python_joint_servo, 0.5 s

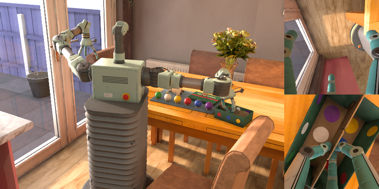R joints 90 106 -95 106 -149 114 -5, 215 -688 837, -13 -34 -93, -85 52 -7, 0, tips 0 -8 147, 7 6 146, -5 6 145. L joints 118 51 -100 76 -125 134 -114, 520 391 1043, 0 0 -100, 0 -100 0, 142, tips 0 82 147, 71 -41 147, -71 -41 147. Torso joints 258. Base. Camera -1516 -424 1619, 91 17 -38, 19 -98 1
right.servo_j([1.576, 1.858, -1.654, 1.853, -2.598, 1.987, -0.093])
right.gripper.move(0.000)
right.move_thumb(0.000, -0.008, 0.147)
right.move_index(0.007, 0.006, 0.146)
right.move_middle(-0.005, 0.006, 0.145)
left.servo_j([2.065, 0.889, -1.750, 1.331, -2.181, 2.336, -1.986])
left.gripper.move(0.142)
left.move_thumb(0.000, 0.082, 0.147)
left.move_index(0.071, -0.041, 0.147)
left.move_middle(-0.071, -0.041, 0.147)
torso.move(0.258)
base.move(0.000, 0.000, 0.000)

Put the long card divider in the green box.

right.servo_j([1.582, 1.856, -1.709, 1.850, -2.578, 1.920, -0.042])
right.move_thumb(0.000, -0.004, 0.145)
right.move_index(0.003, 0.003, 0.144)
right.move_middle(-0.002, 0.003, 0.144)
